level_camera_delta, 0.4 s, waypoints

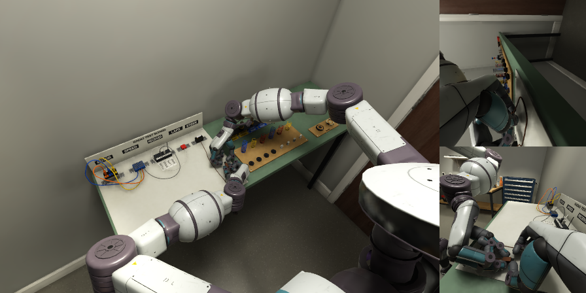R 67 928 695, 21 89 -40, -88 -1 -48, 8, tips 24 37 133, 27 78 135, 9 54 90. L 85 927 670, -48 49 72, -81 6 -58, 0, tips 21 -47 152, 24 -72 155, 9 -54 80. Base. Camera 1769, 4 76 65, 100 -5 0

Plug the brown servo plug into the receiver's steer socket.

R497500504500500500501t500500500i500501500m499500502 L500500500500500500501t503488496i502513495m500500499 B500500500
